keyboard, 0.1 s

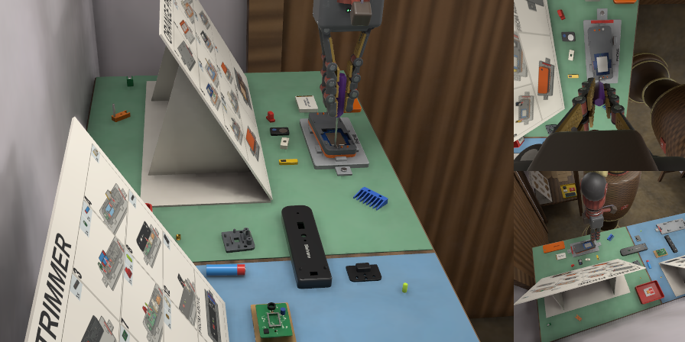R 137 503 1011, 0 100 0, 99 0 14, 14. Base. Camera 1418, 1 53 85, 100 -2 0

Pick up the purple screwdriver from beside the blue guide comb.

> a1 e12 x9
